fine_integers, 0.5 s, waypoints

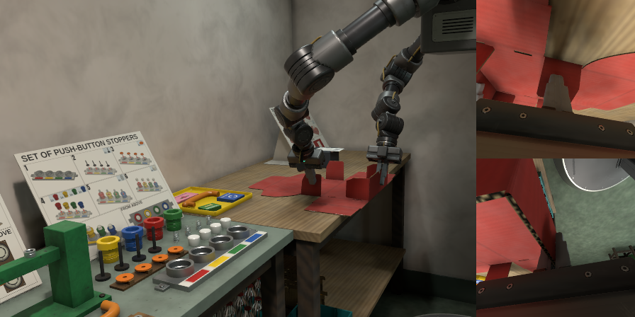R 291 -67 778, 4 47 -88, -100 1 -4, 3. L 482 74 799, -1 -50 -86, 100 0 -1, 0. Base. Camera -70 1464 1160, 51 -84 -18, -86 -51 -5
29128,-6673,77781,-19306,19295,4402,268,48183,7388,79923,19287,19255,-5288,0,0,0,0

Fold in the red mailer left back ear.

29272,-6683,77798,-19489,19496,4870,24,48074,2876,76727,19855,19836,-4433,0,-2,1,2
